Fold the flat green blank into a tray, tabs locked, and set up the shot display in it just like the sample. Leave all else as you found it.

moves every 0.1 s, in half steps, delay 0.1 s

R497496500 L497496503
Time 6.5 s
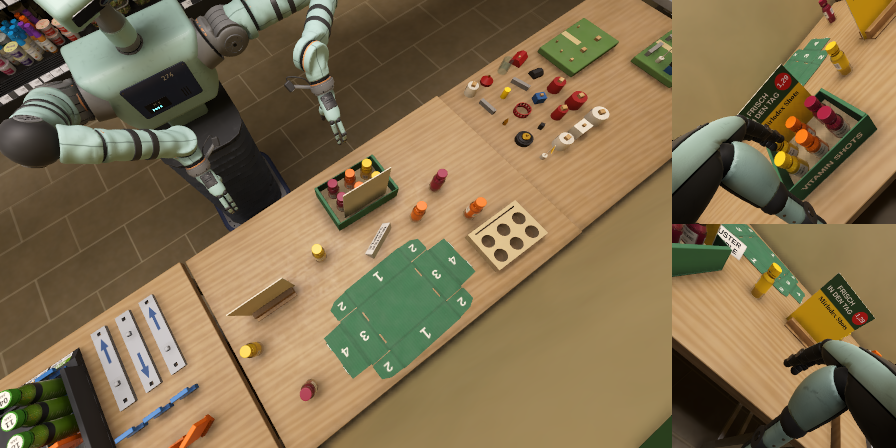C571 R407709343500600500553500415081t513490603i518589604m503590605e354612330 L489690387500600500447500585080t513510603i518411604m503410605e481646482

R497478500500508500500t500506501i500494501m500494500 L497494506500504500500
R499450501500518500500t500511501i500489501m500488500 L500490514500512500500
R497420503500532500500t500511501i500488501m500488500 L504482533500526500500
R497392503500544500500t500511500i500490500m500489500 L511472554500544500500
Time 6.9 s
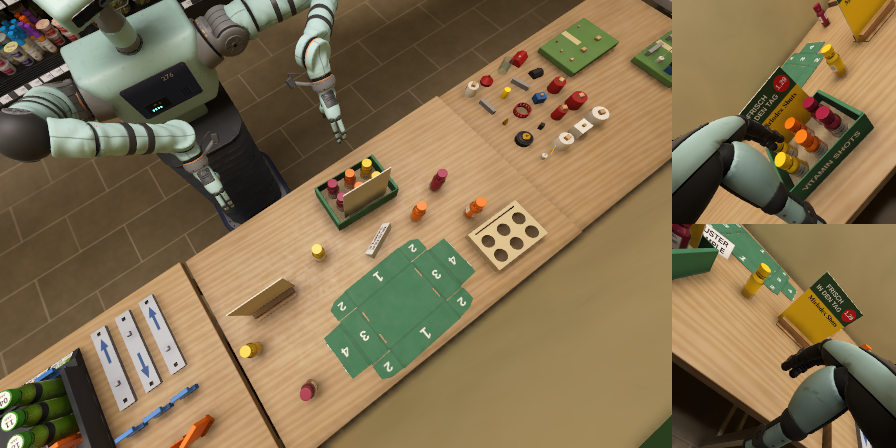C571 R407702343500600500544500410071t513497605i518580606m503581605e352609332 L489688389500600500453500588080t513510603i518411604m503410605e481649483

R504384487499548499500t500509501i500495501m500498500 L514466565499554499500
R516394462500550500500t500501500i500499500m500498500 L513466566499556499500
R528426429500552500500t500503500i500499500m500499500 L510470555501550499500
R540468404500550500500t501515499i500491500m500494500 L508476540503538500500
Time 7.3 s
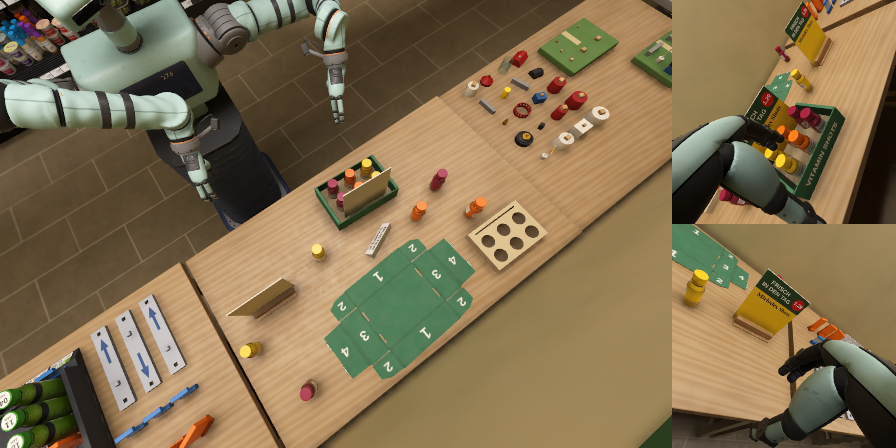C571 R409679338501600500508500400057t513505605i518574606m503576605e346597339 L493682403500600499490501600080t513510603i518411604m503410605e476665492

R538492402499544501500t500500499i500500499m500498500 L506484523503524500500
R530498422497534500500t500505500i500498500m500497500
R517498455497520500500t499493500i500503500m500501500 L497496503500502500500
R504498484
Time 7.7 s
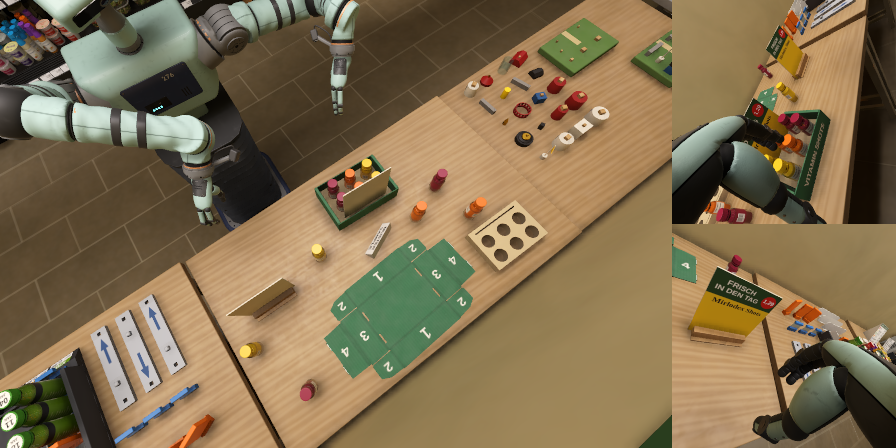C571 R417677319500600501479501402048t513511605i518571606m503572605e353602339 L494680407500600500505500600080t513510603i518411604m503410605e476666493

hold
Rt500498500
hold
hold
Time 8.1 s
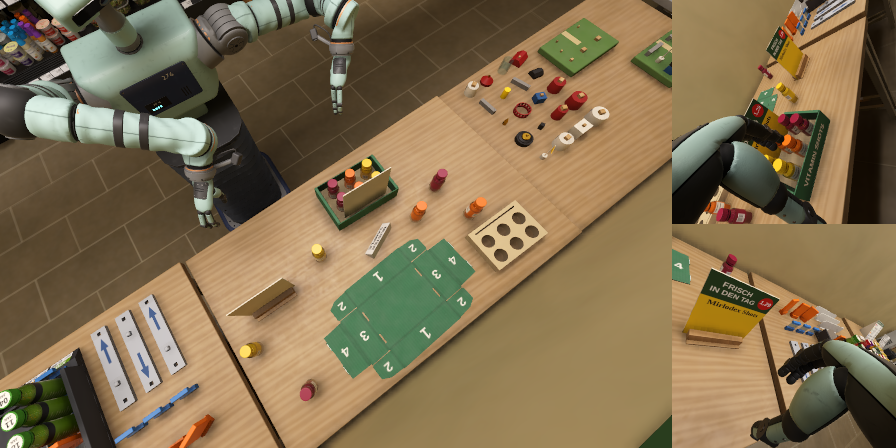C571 R418677318500600500477500403053t512506605i518572606m503573605e354603339 L494680407500600499505501600080t513510603i518411604m503410605e475666493

L497496500
R494496500 L496494501
hold
hold
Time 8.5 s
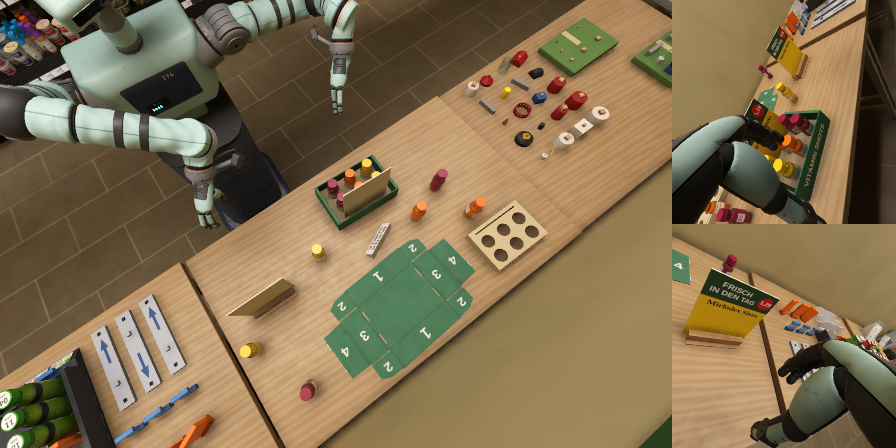C571 R417677318500600500478500403054t512506605i518572606m503573605e354603339 L494680407500600500505500600080t513510603i518411604m503410605e475666493

hold
L497496500
B501502500
B504507501
B507514501
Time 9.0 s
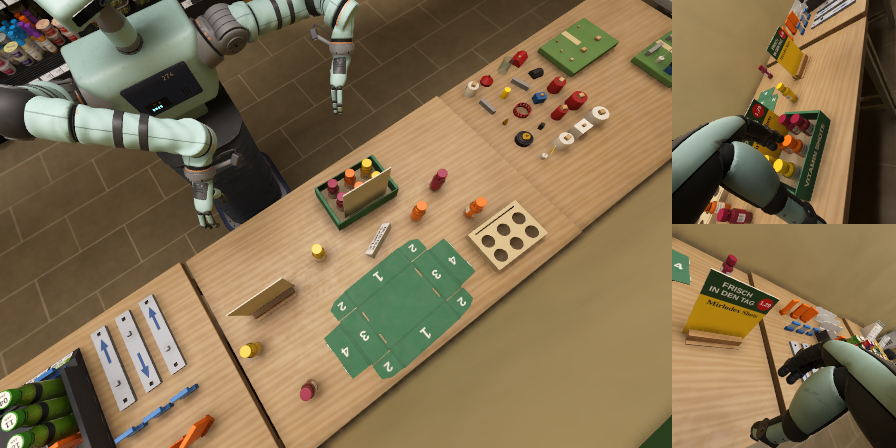C571 R418677318500600500478500403054t512506605i518572606m503573605e354603339 L494679407500600500505500600080t513510603i518411604m503410605e476666493

B511521501
B515528502
B518534503
B521540503
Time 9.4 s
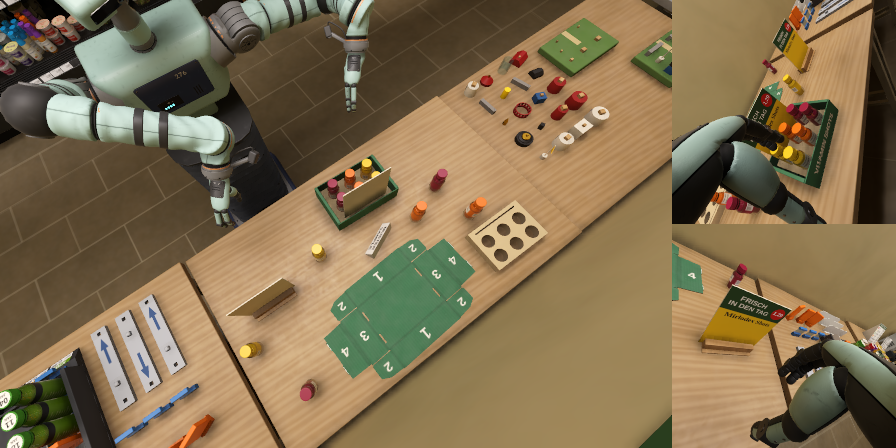C571 R430677319500600500478500402054t512506605i518572606m503573605e365603339 L506679409500600500505500600080t513510603i518411604m503410605e486666494

B524545503
B526550504
B528554504
B530557504
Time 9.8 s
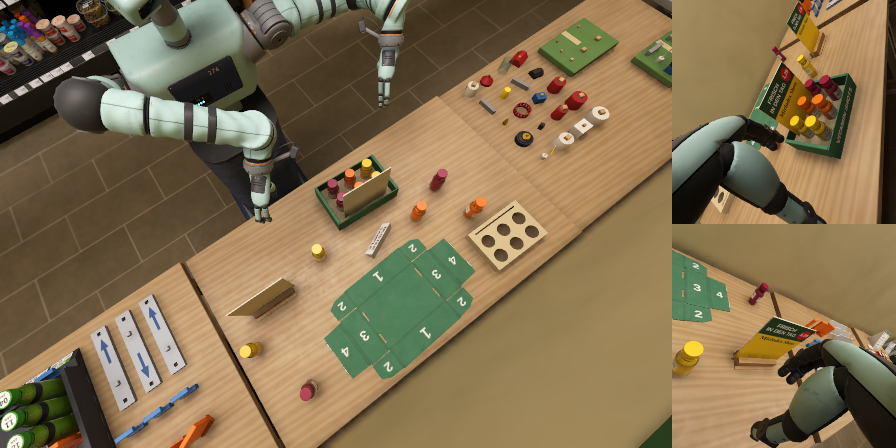C571 R454677322500600500479500402054t512506605i518572606m503573605e388603341 L529679412500600500504500600080t513510603i518411604m503410605e507666497

B531559505
B532561505
B532562505
B532562505
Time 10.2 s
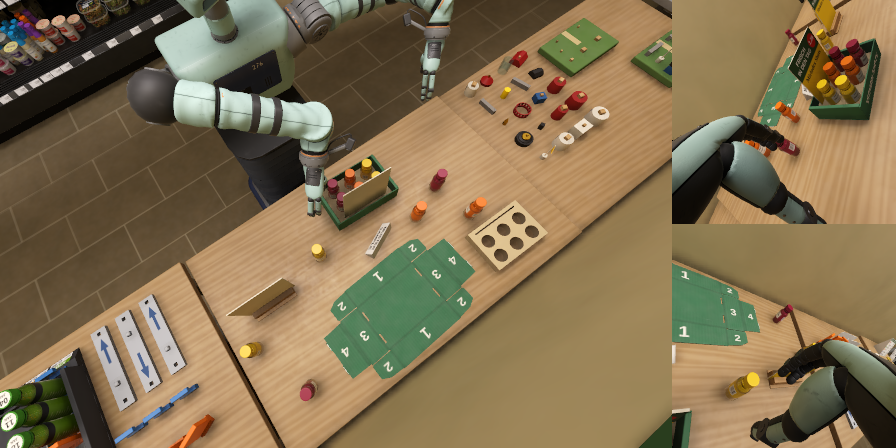C571 R486677326500600500481500402054t512506605i518572606m503573605e418603344 L560680417500600500502500600080t513510603i518411604m503410605e535666501

B532561505
B531559504
B530557504
B529554504
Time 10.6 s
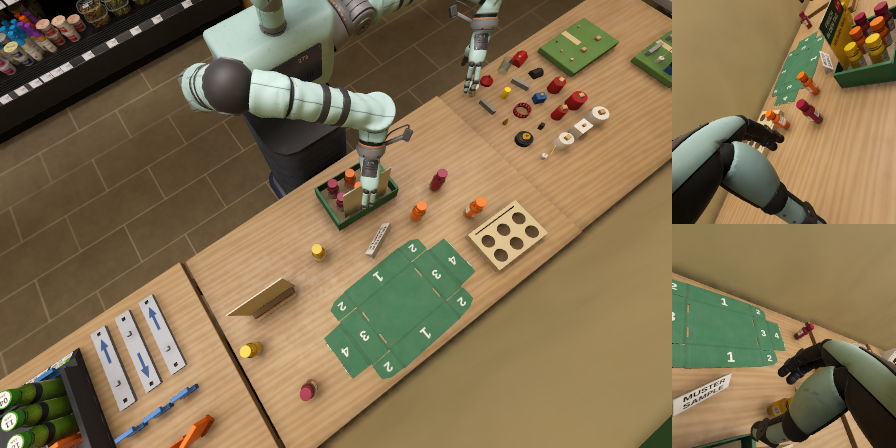C571 R518677330499600500482500402054t512506605i518572606m503573605e449603347 L590680422500600500501500600080t513510603i518411604m503410605e564666506

B526550504
B523545504
B521540503
B518534502
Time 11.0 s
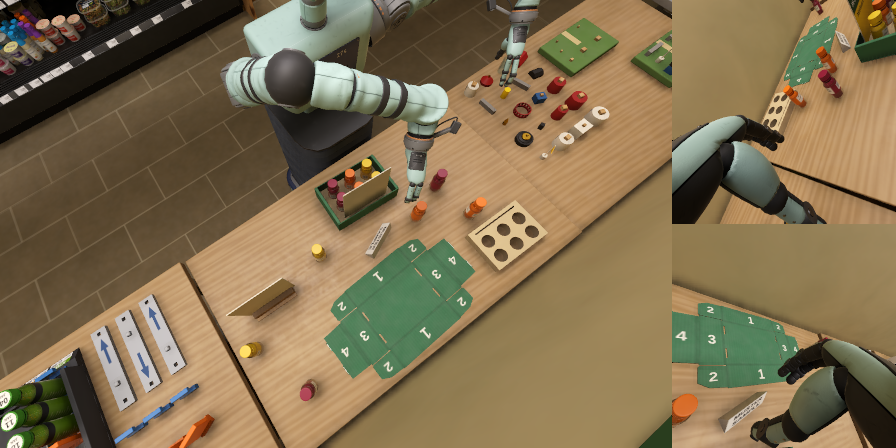C571 R543677334499600500483500401054t512506605i518572606m503573605e476602350 L615680427500600500500500600080t513510603i518411604m503410605e589666511

B515528502
B511521502
B508515501
B504508501
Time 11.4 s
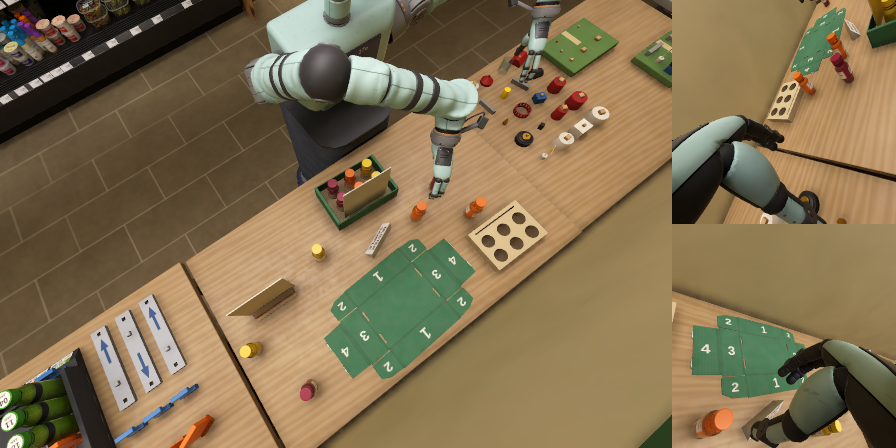C571 R557677336499600500484500401054t512506605i518572606m503573605e490602352 L627680429500600500499500600080t513510603i518411604m503410605e603666513

hold
hold
hold
hold
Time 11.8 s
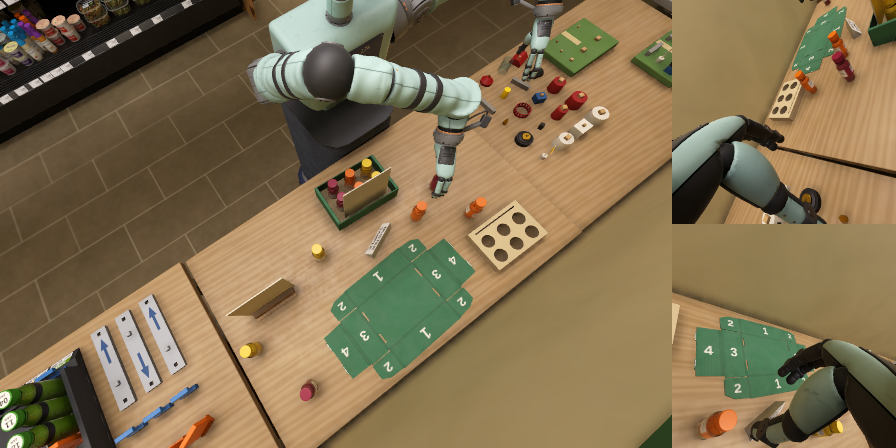C571 R557677336500600500484500401054t512506605i518572606m503573605e493602352 L628679430500600500499500600080t513510603i518411604m503410605e605666514

hold
hold
hold
hold
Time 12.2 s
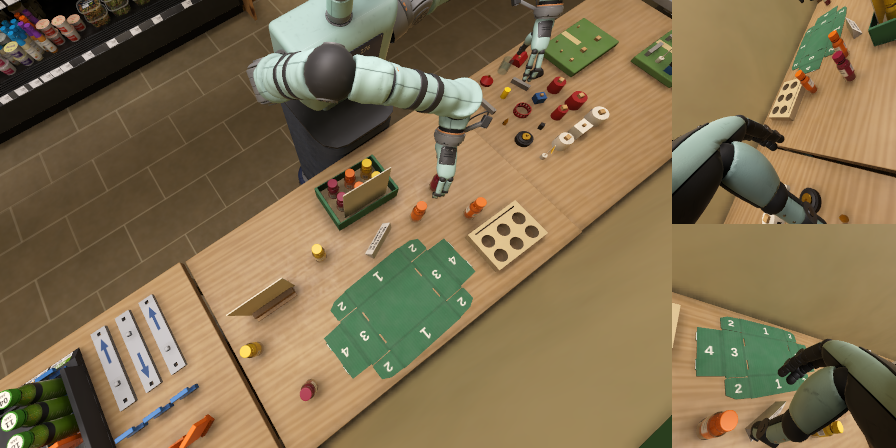C571 R558677336499600500484500401054t512506605i518572606m503573605e493603352 L629680430500600499499501600080t513510603i518411604m503410605e605666514

R493524499
R490556496
R489586491
R487600490
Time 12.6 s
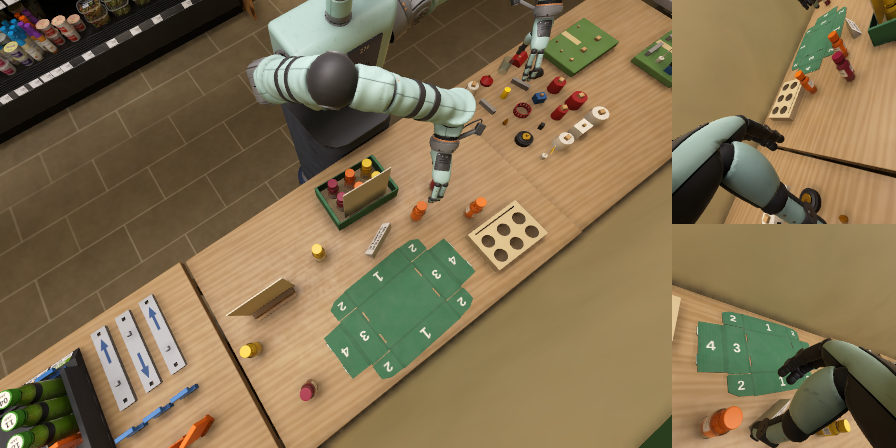C571 R557686335500600500484500401054t512506605i518572606m503573605e495605351 L628679430500600499499501600080t513510603i518411604m503410605e605666514

R487588493
R490562496
R492530500
hold
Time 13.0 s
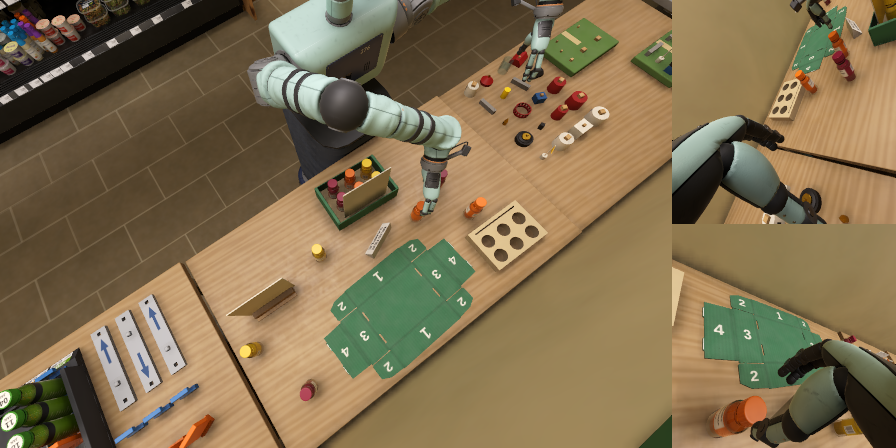C571 R555703334499600500484500401054t512506605i518572606m503573605e499615346 L628680430500600500499500600080t513510603i518411604m503410605e605666514

hold
hold
hold
hold
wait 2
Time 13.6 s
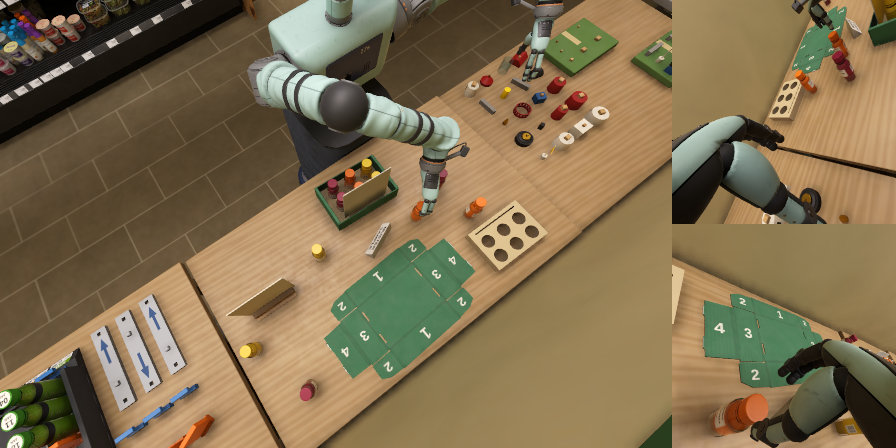C571 R555704334500600500484500401054t512506605i518572606m503573605e499616346 L628680430500600500499500600080t513510603i518411604m503410605e605666514

hold
R494524503t500504500i500498500m500495500
R493550504
R494548503t500504500m500495500
R496534501t500504500i500497500m500495500
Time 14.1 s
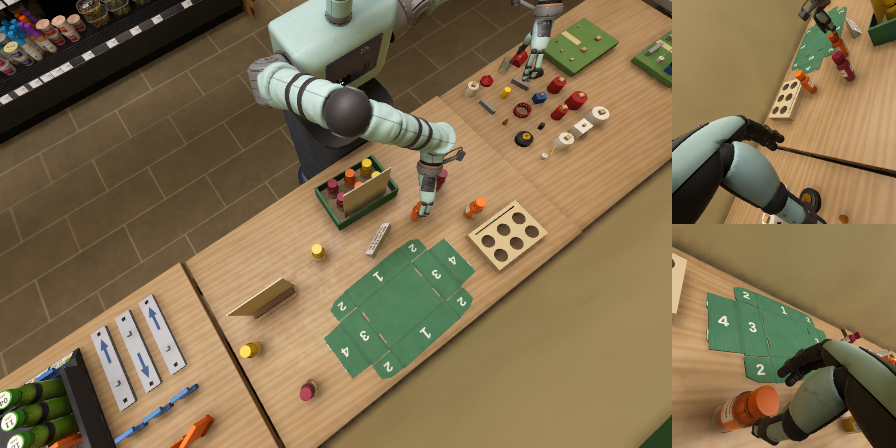C571 R554711334499600500484500401048t512509605i518570606m503569605e501620345 L628680430500600500499500600080t513510603i518411604m503410605e605666514

R497518500t500504500m500495500
R497506500t500504500i500497500m500495500
Rt500504500i500495500m500495500
Rt500504500m500495500
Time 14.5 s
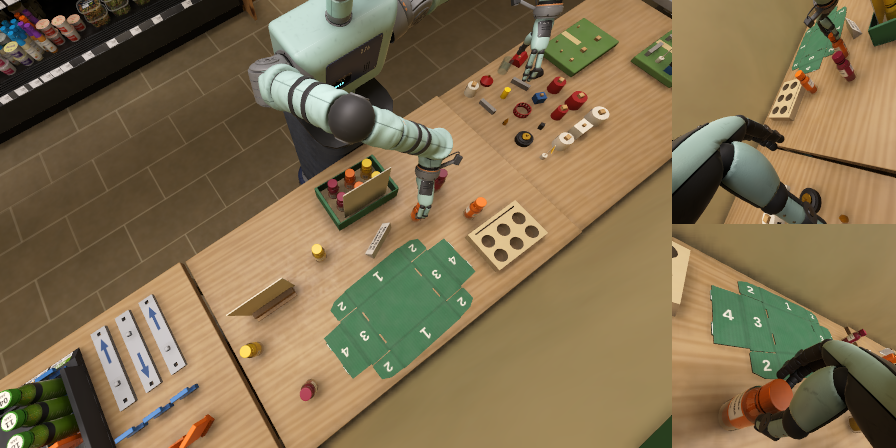C571 R554715334500600500484500401040t513513605i518567606m504563605e502623345 L628679430500600500499500600080t513510603i518411604m503410605e605666514

Rt500504500i500494500m500495500
R497498500t500504500i500493500m500495500
Rt500505500i500493500m500495500
Rt500505500i500492500m500495500
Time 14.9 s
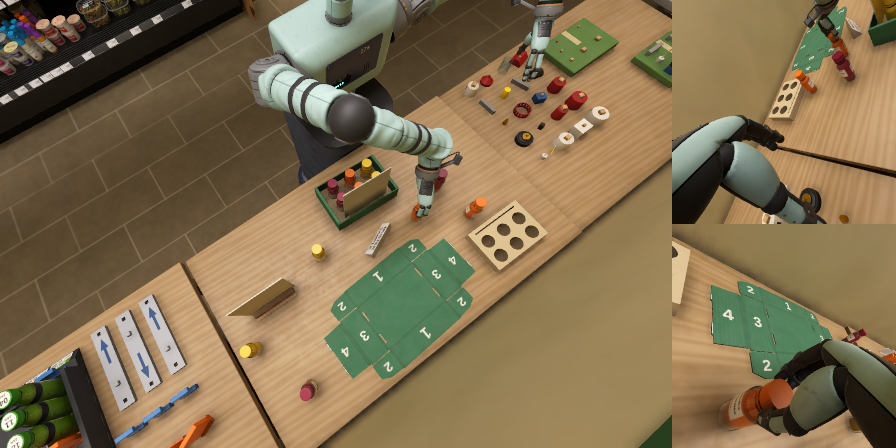C571 R554715334500600500484500401028t513518605i518560606m504557605e502623345 L628680430500600500499500600080t513510603i518411604m503410605e605666514

Rt500501500i500492500m500499500
Rt500505499i500496499m500498499
Rt501512497i500493497m500497498
R497496500t501515496i500493497
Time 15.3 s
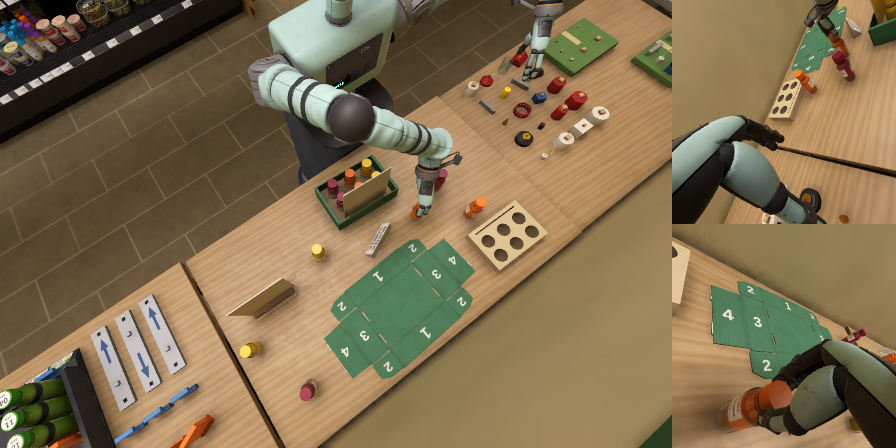C571 R554715334500600500484500401025t513518605i518556606m503555605e502623345 L628680430500600500499500600080t513510603i518411604m503410605e605666514

R497490500m500497499
R494478500t501513497i499491498m500495499
R490434496
R479396487
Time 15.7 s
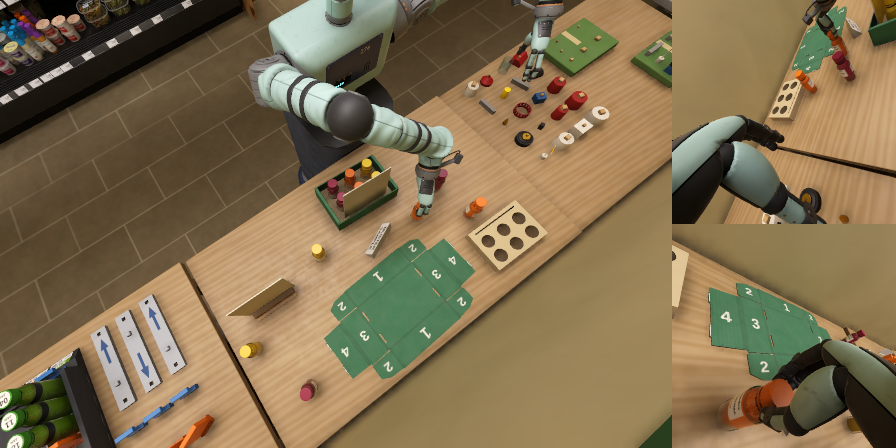C571 R554712334500600500484500401023t513520604i518557606m503555605e501622345 L628680430500600500499500600080t513510603i518411604m503410605e605666514

R445412462t501514497i499489497
R414448436t502516496m501494498
R400478422t502518495i499488496
R394492416
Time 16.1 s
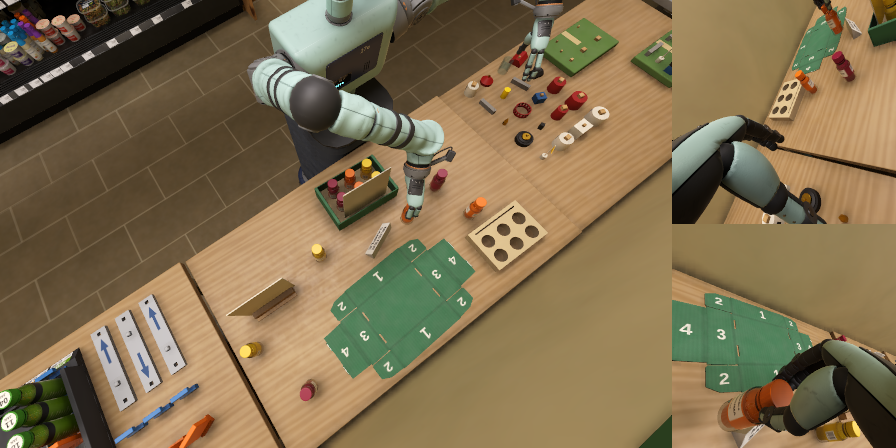C571 R541696324500600500484500401023t513520604i518556606m503555605e486609342 L628679430500600499499501600080t513510603i518411604m503410605e605666514

R393496418
R394496422e390514460
R394498422e380534459
R393498421e381536471
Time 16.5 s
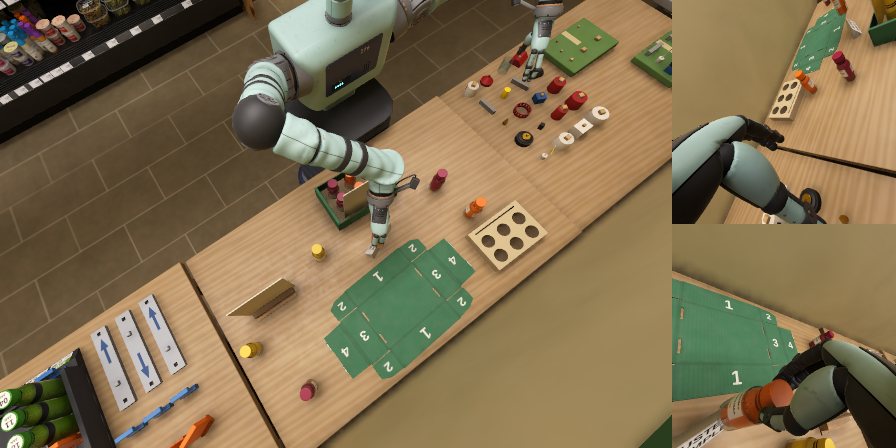C571 R517696306500600500484500401023t513520604i518556606m504555605e463608333 L628680430500600499499501600080t513510603i518411604m503410605e605666514

R393498418e384536486
R394496419e388540496
R394500422e400540504
R400506425e415540508
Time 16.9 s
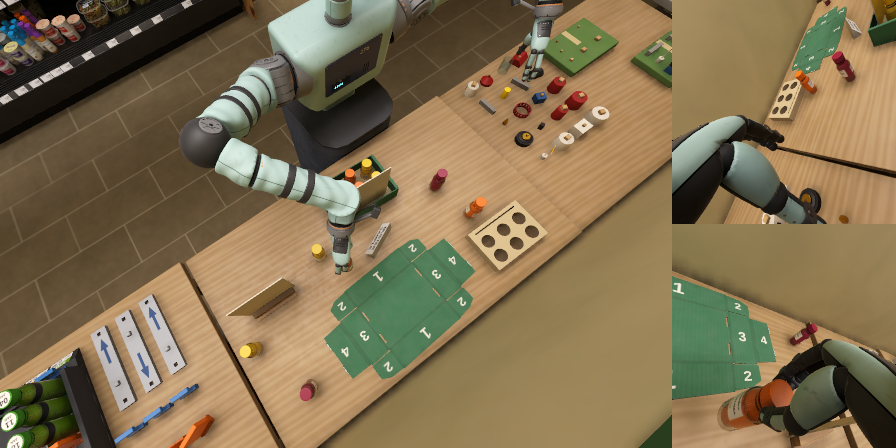C571 R494696288500600500484500401023t513520604i518556606m504555605e436617329 L628679430500600499499501600080t513510603i518411604m503410605e605666514

R422528442e448542501
R448550462
R476556482
R493550496
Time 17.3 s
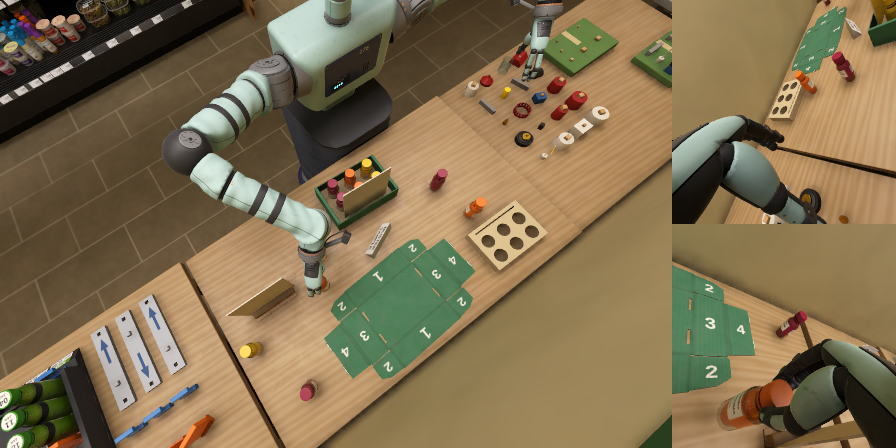C571 R479704277500600500484500401023t513520604i518556606m504555605e423625330 L628679430500600500499500600080t513510603i518411604m503410605e605666514

R500542503
R500534503
R499522501
R499512501
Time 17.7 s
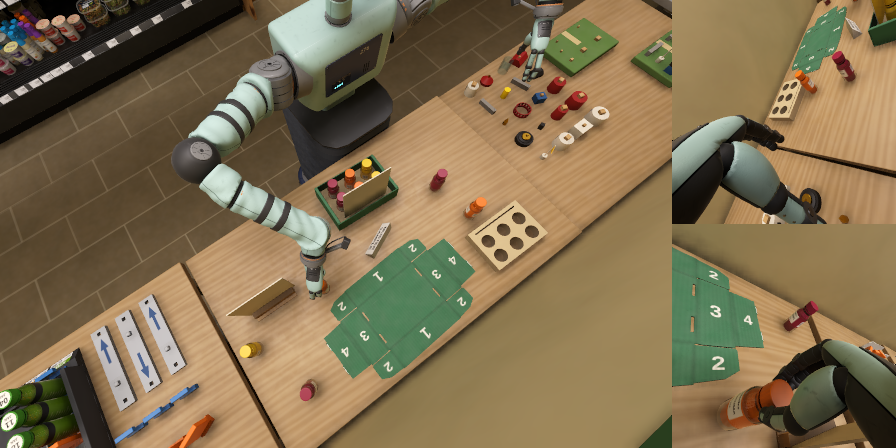C571 R479714277499600500484500401023t513520604i518556606m504555605e425629328 L628679430500600500499500600080t513510603i518411604m503410605e605666514

R499504501
hold
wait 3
R500496503
hold
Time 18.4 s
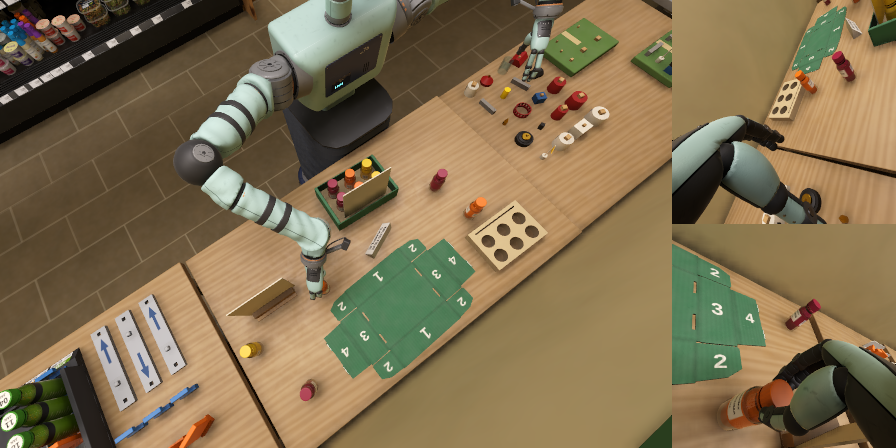C571 R479715277500600500484500401023t513520604i518556606m504555605e426630327 L628679430500600500499500600080t513510603i518411604m503410605e605666514

hold
hold
Rt501509499i500494499m500497499
R497494503t501500500i500499500m500499500
Rt500499500i500501500m500501500
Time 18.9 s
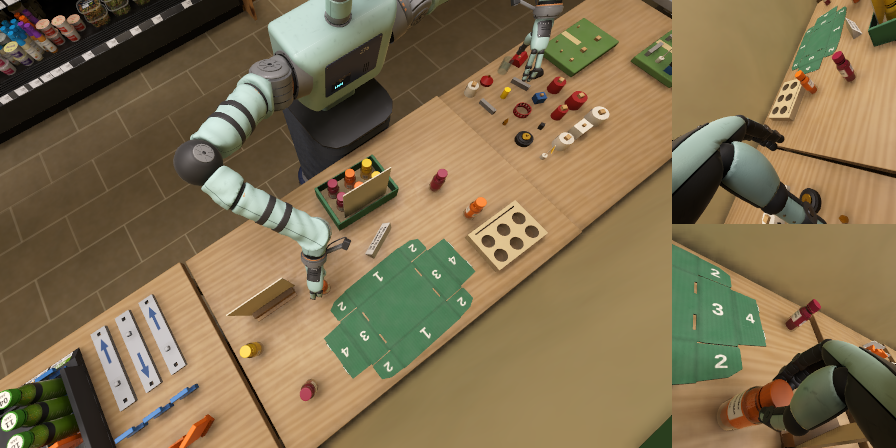C571 R479715277500600500484500401023t513520605i518556606m504555605e426630327 L628679430500600500499500600080t513510603i518411604m503410605e605666514

Rt500499500i500502500m500502500
R499496501t500499500i500502500m500503500
R499494501t500498500i500503500m500503500
R499482501t500493499i500508499m500510499
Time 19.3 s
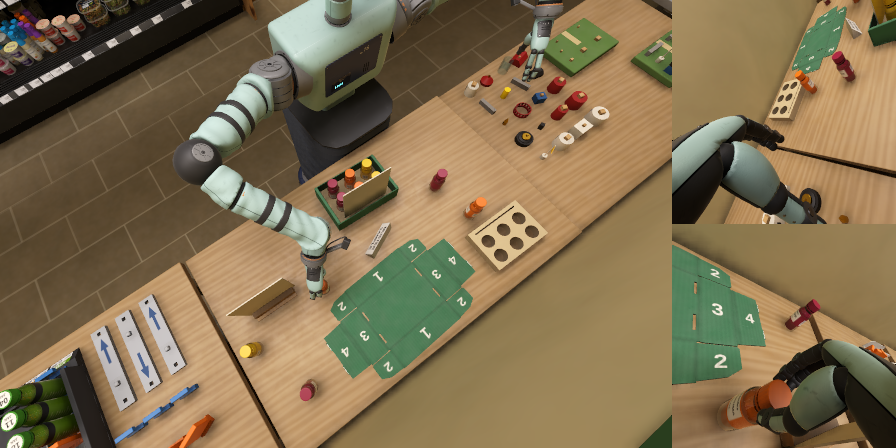C571 R479714277500600500484500401028t513517605i518558606m503557606e426630327 L628679430500600500499500600080t513510603i518411604m503410605e605666514

R503468506500498500500t499488499i500513499m500514499
R524446524500494500500t500490500i500512500m500513500
R548432545500490500500t500494500
R571452568500488500500
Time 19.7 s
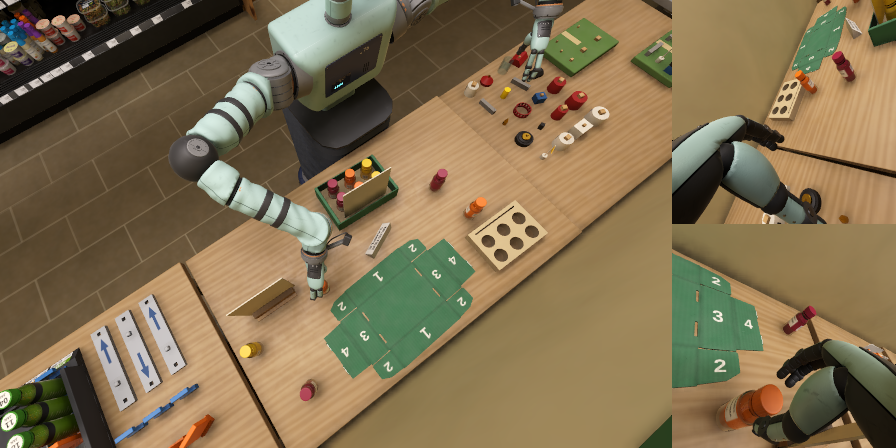C571 R481708279500600500486500401050t513508604i518570605m503570605e424627329 L628679430500600500499500600080t513510603i518411604m503410605e605666514

R586484581500486500500
R592500584501486501500e575480485
R592500584501484499500
R590498585501484499500
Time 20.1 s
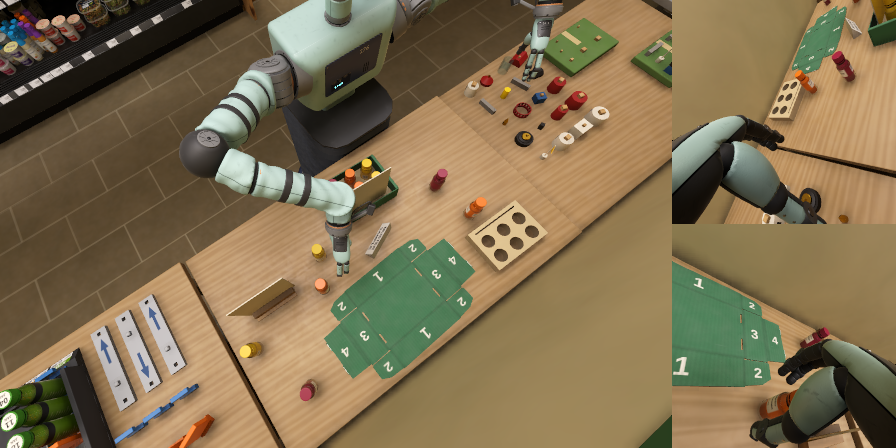C571 R499702295499600499496499400054t513506604i518573606m503573605e435622327 L628679430500600500499500600080t513510603i518411604m503410605e605666514

R589500586500486500500
R589500586500486500500
R590500585501486499500
R590500585501486499500
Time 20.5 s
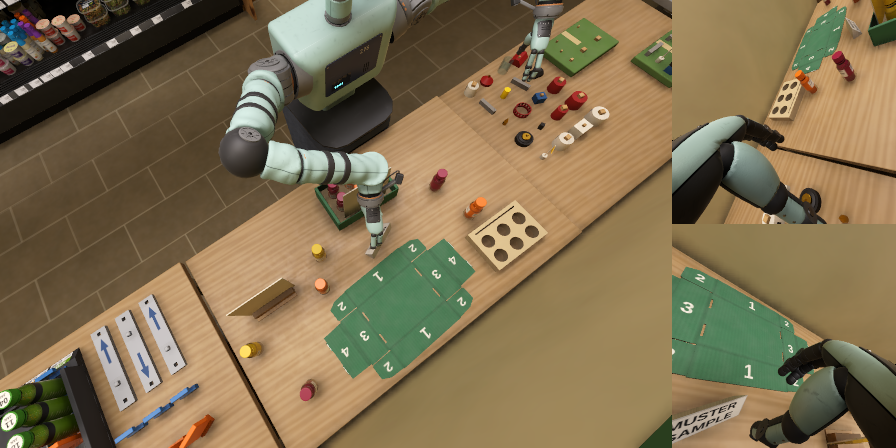C571 R520703314499600499507499400054t513506604i518573606m503573605e456620326 L628679430500600500499500600080t513510603i518411604m503410605e605666514

R590498585501484499500
R589498584501484499500
R588500582501486499500
R589498584501486499500
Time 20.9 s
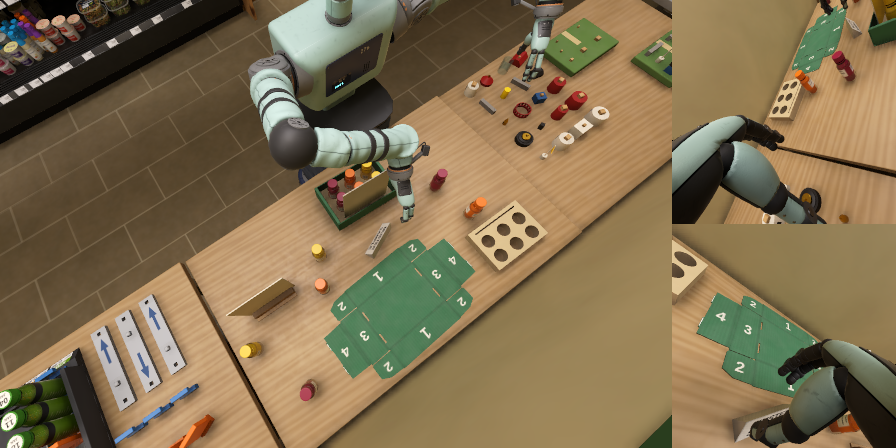C571 R541703332499600499519500402054t513506604i518573606m503573605e478620330 L628680430500600500499500600080t513510603i518411604m503410605e605666514

R589498584501484499500
R589500584501484499500
R586500581500486497500
R569498567500488497500
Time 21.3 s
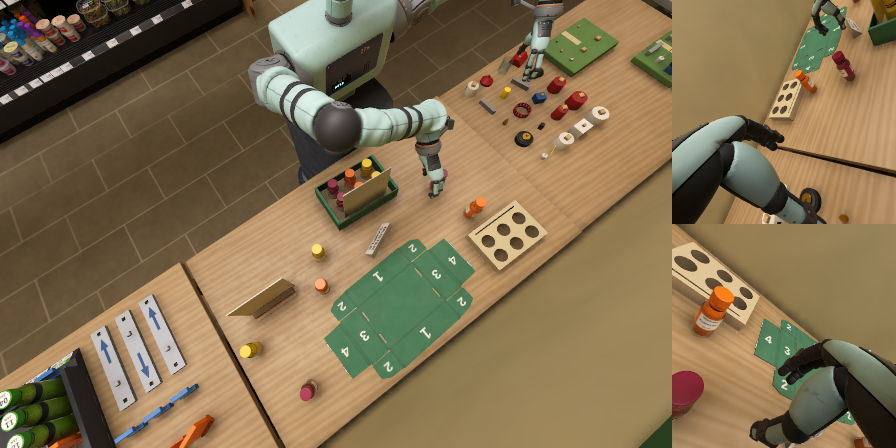C571 R562704351499600500529500404054t513506604i518573606m503573605e498623341 L628680430500600500499500600080t513510603i518411604m503410605e605666514

R548496545500492497500
R524496521
R506496506500498500500
hold
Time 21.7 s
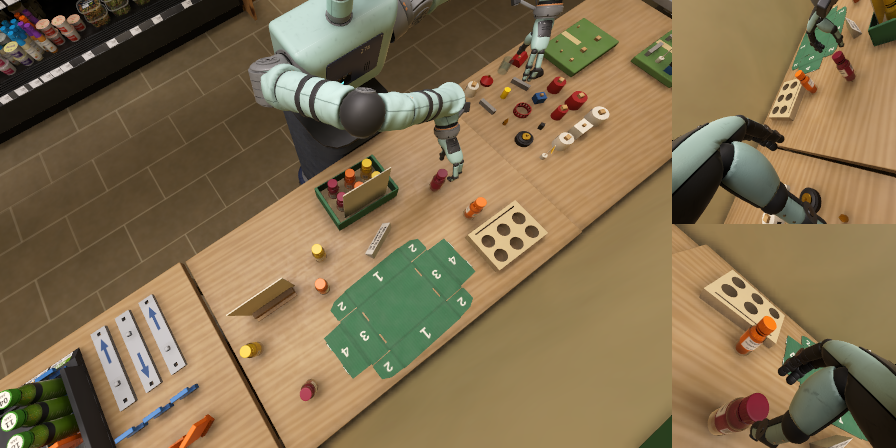C571 R574704361499600500535500406054t513506604i518573606m503573605e508626350 L628680430500600500499500600080t513510603i518411604m503410605e605666514

hold
hold
hold
R496498499
hold
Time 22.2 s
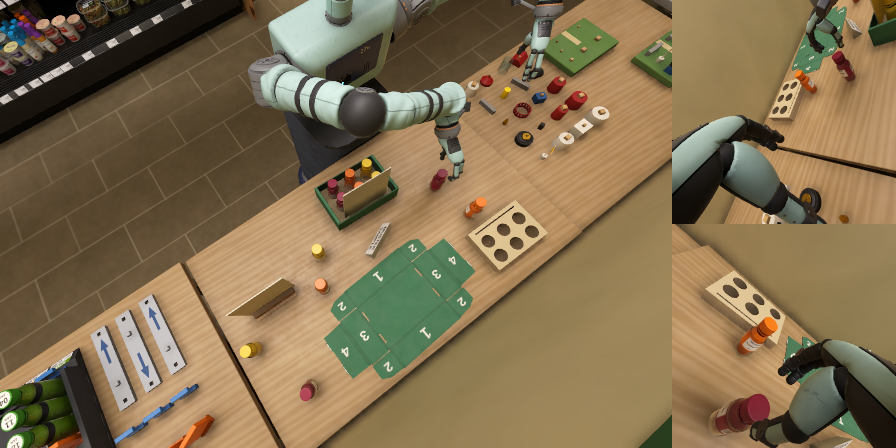C571 R574704361499600500535500406054t513506604i518573606m503573605e508626350 L628680430500600500499500600080t513510603i518411604m503410605e605666514

hold
hold
R493524499500500497500t500506500i500497500m500495500
R490548499
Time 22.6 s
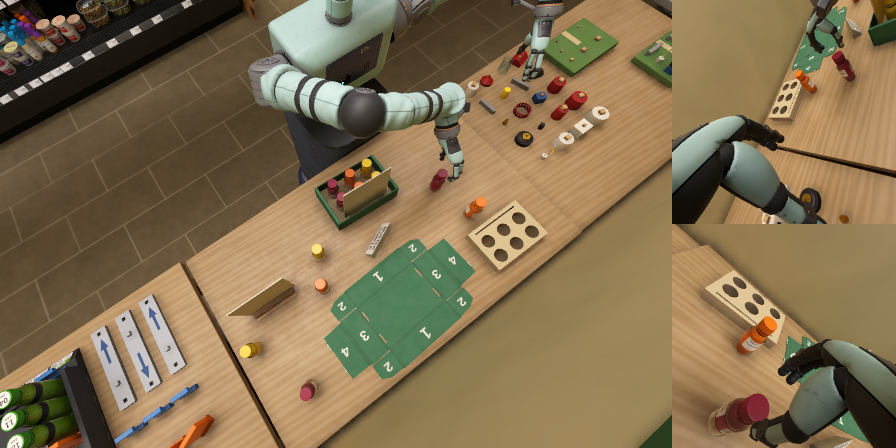C571 R573704361499600500535500406054t513506604i518573606m503573605e508626349 L628680430500600500499500600080t513510603i518411604m503410605e605666514

R492546500500500497500m500495500
R496534501t500505500i500496500m500495500
R496520501i500496500m500495500
R497506500t500504500i500496500m500494500
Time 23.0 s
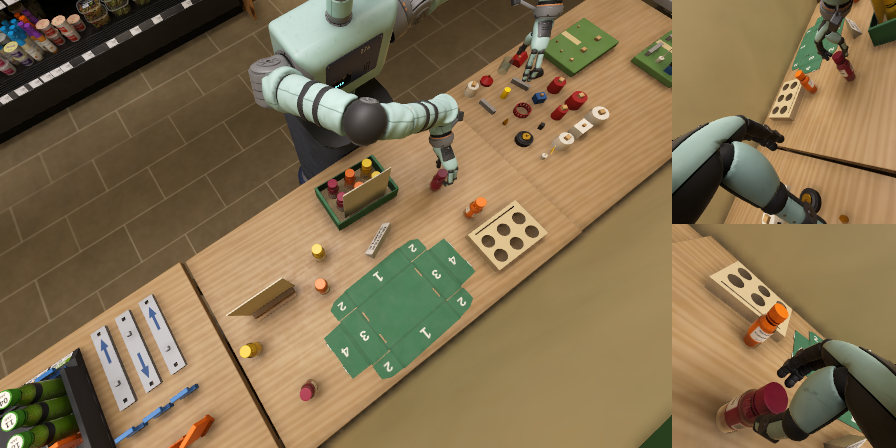C571 R573714361501600500535500407044t513512604i518569606m503567606e509632349 L628680430500600500499500600080t513510603i518411604m503410605e605666514

Rt500504500i500495500m500494500
Ri500494500m500494500
Rt499504500i500494500m500494500
Rt499504500i500493500m500494500
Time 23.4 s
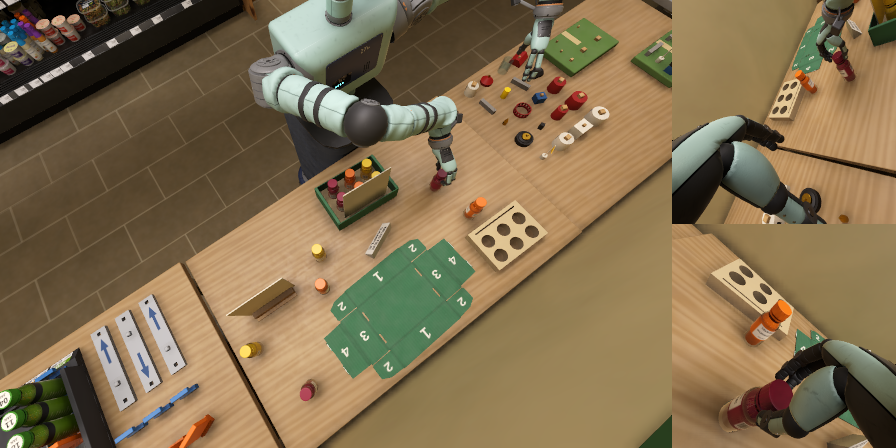C571 R573715361501600500535499406033t513516604i518563606m503560606e509632349 L628680430500600500499500600080t513510603i518411604m503410605e605666514

Rt500504500i500493500m500494500
Rt500499500i500493500m500499500
Rt500501500i500497499m500498499
Rt500508498i499495498m500497498
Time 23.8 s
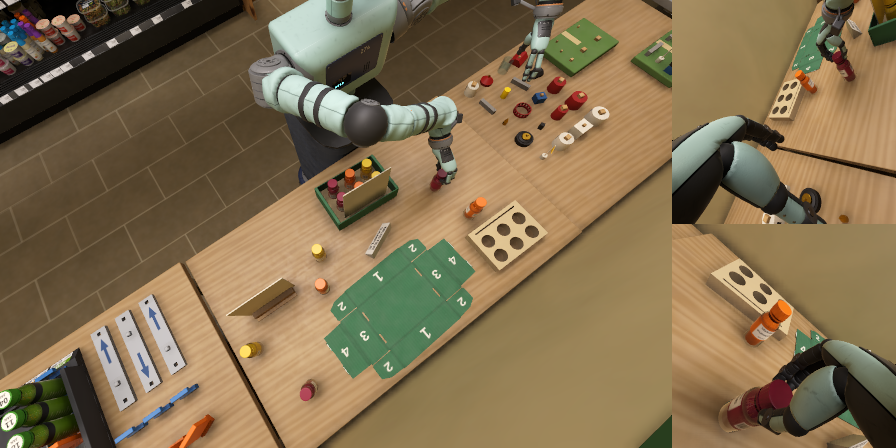C571 R573715361501600500535500406026t513517605i518557606m503555606e509632349 L628680430500600500499500600080t513510603i518411604m503410605e605666514

Rt501516497i499493498m500495498
Rt501514497
R496492501i500493498
R496478501i500492498
